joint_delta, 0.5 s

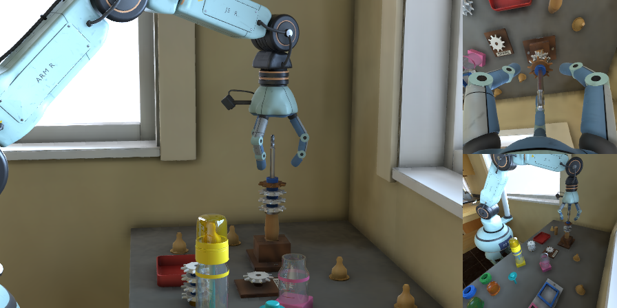R joints -17 27 71 -3 72 -25, 533 163 997, -1 0 -100, 73 68 -1, 73, tips 0 -44 147, 38 22 147, -39 23 146. Torso joints 200. Camera 77 -1182 1261, 26 95 -18, 96 -27 0

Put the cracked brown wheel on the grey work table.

R500505524497467510494t500506500i495497500m505497500
